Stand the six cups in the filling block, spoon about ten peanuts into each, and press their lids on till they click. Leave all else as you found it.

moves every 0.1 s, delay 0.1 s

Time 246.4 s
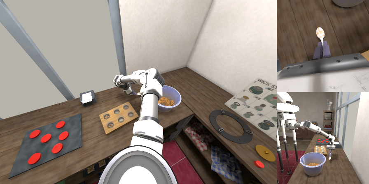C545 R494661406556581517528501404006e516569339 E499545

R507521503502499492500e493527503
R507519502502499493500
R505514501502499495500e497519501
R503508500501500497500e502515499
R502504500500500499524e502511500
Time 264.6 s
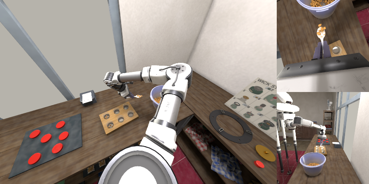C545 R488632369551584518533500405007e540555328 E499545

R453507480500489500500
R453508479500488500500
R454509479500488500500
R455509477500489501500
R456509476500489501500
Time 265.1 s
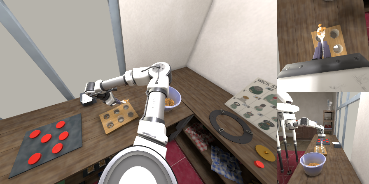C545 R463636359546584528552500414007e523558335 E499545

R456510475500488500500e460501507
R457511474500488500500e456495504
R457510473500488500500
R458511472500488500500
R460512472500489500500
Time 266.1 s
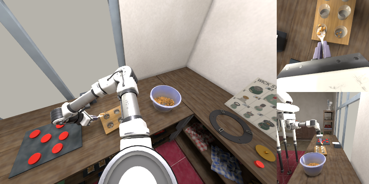C545 R426650335532585542579500439007e486565339 E499545

R506511508489500509500
R505500506484500512500
R505494506480500515500
R506492507477500517500
R507492509476500518500
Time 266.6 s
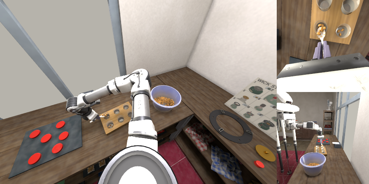C545 R428652338514597518580500439007e503569340 E499545

R508493509476500518500
R508493509476500518500
R508494509476500518500e538538488
R508495509476500518500e530543487
R508497509476500518500e524542486
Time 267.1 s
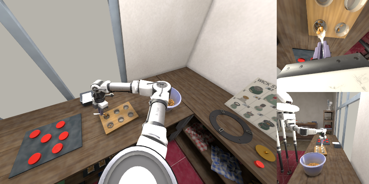C545 R432648343481595475579500439007e529583336 E499545

R508498509476500518500
R509499509477500518500
R509500509477500518500
R508501510476500518500
R508503509476499517500
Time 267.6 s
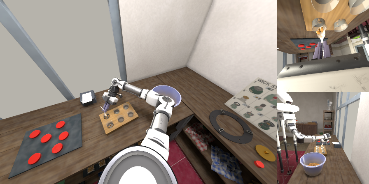C545 R436647348454565440579500439007e536604329 E499545

R508504509478500517500
R507504507481500515500
R505504506484500512500
R503504504489499508500
R502502502493500505500
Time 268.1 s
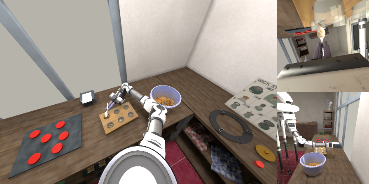C545 R440649353441526423579500439007e529619326 E499545

R501501501496500502500
R501501500498500501500
R500500500
hold
hold
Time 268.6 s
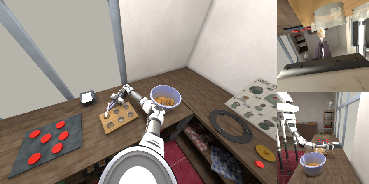C545 R440649353441520422580500439007e526622326 E499545

hold
R499494499503500498500
R499486498506500495500
R500477499510501492500
R504472500512504491500
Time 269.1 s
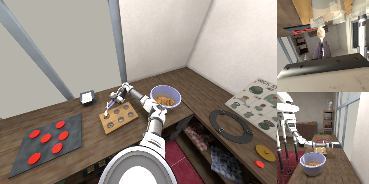C545 R440645353442528423580499439007e528619326 E499545

R517471506511510491500
R531473512508517492500
R542475517506522493500
R547477518506524493500e553483469
R549479519505524493500e549481467
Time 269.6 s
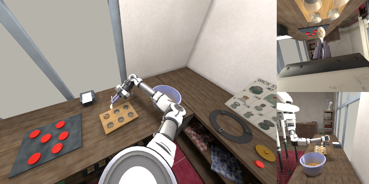C545 R454631358431548447560499420007e549609320 E499545

R551481519504524493500e544479466
R552483520503524492500
R553485520503525491500
R554487520502525491500
R555489520501524491500
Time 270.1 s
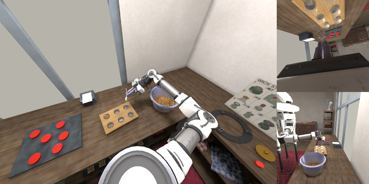C545 R481622368423562484520499402007e571598302 E499545

R556491520500524491500
R557493519500525491500
R558496518499525490500
R558498518498524490500
R558501519497524491500
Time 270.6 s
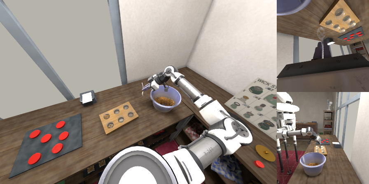C545 R511619378435574516475499403007e582587286 E499545

R559503519497525492500e507476485
R559506518496525492500
R557509516495524492500
R549519514496521494500
R539530512498517496500
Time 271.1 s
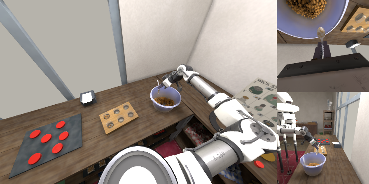C545 R542622388458584534436499423007e586576279 E499545

R522540508500510499500
R507544504501504501500
R499542501502500501500
R499536500
R500531499
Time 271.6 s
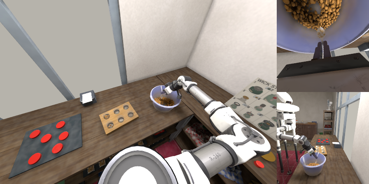C545 R549642390463584539427500431007e586584278 E499545

R501528499
R503525497
R504521495498500499500
R505515494494501495500
R505511494490500491500
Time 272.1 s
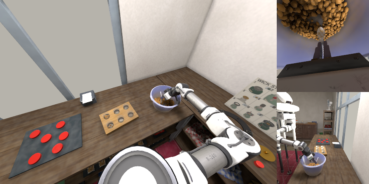C545 R551656389465586537427499432007e585590279 E499545

R504507495488500488500
R503505496486500487500
R504504497485500486500
R504505496485500486500
R505506494486500486500
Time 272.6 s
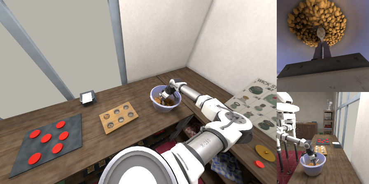C545 R553659387484597516427500432007e581581289 E499545

R507507492486500486500
R509507491485500486500
R509506490485500486500
R508501490486500487500
R508495491487500488500
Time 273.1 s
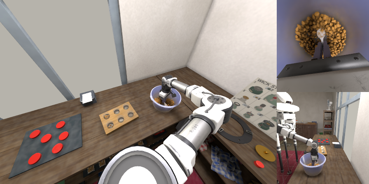C545 R557662382509599490427500432007e573574304 E499545

R506487494489499490500
R503481497492498491500
R501476500493493492500
R500474502494488493500
R499473504495484494500
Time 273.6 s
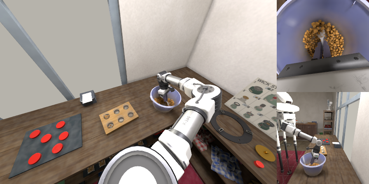C545 R559653380527593476432501427007e566568312 E499545

R498472505496482495500
R496471505496482495500
R495470505497482494500
R494471505497481494500
R494472504497482495500
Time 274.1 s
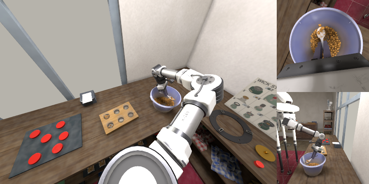C545 R557638383544588481459501409007e561558313 E499545

R495477503498486496500
R497484502499491497500
R499492501499495498500
R500497501
R500499500500499500500
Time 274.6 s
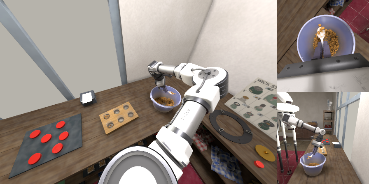C545 R556630384552585488477500403007e559550312 E499545

hold
hold
hold
R493500499500499500500
R486500497500498500500
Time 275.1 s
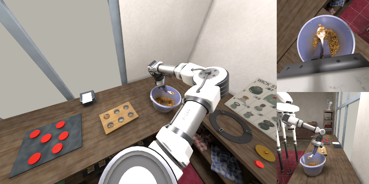C545 R556629384552585488478500402007e559550312 E499545

R477499494500497500500
R469499492500496500500
R461499490500494500500
R455500489500493500500
R451501488500493500500
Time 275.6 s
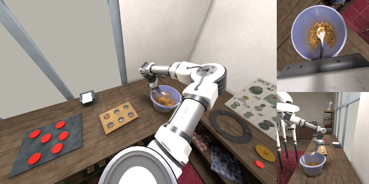C545 R540629380552585493486500401007e557548313 E499545

R450501487500493499500
R450502487500493500500
R451503488500493500500
R451505488500493500500
R450505487500493500500
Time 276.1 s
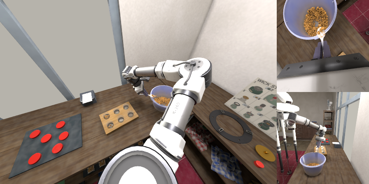C545 R514630373554584500499501400007e548546319 E499545

R450506487500493500500
R451507487500493500500
R451508487499493500500
R451508488499493500500
R451509488500493500500
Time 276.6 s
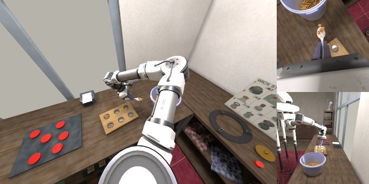C545 R488634366553584506512500401007e535549328 E499545

R451509488500493500500
R451510487500493500500
R451511487500493500500
R452512488500493500500
R452513488500493500500
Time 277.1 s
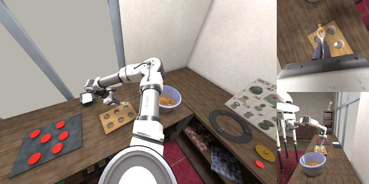C545 R462639360553584513525500403007e515554336 E499545

R453513488500493500500
R455514488500493501500
R463516491500494501500
R474519494500495502500
R491521499499497503500
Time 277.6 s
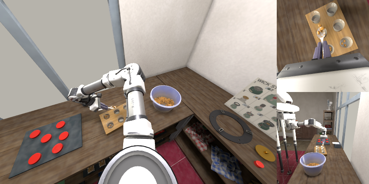C545 R440647354550584519536500407007e495562339 E499545

R504521503498499505500
R509514506497503510500
R507504506495507516500
R505496507493510521500
R505493508493511524500e558509495
